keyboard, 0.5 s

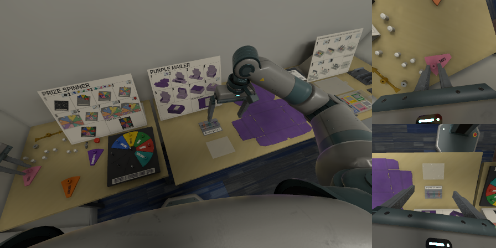R 172 499 372, 0 100 0, -99 0 -17, 128. L -770 679 191, 0 100 0, -7 0 -100, 25. Base. Camera 1518, 0 83 55, 100 0 0

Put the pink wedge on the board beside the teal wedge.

L> f13
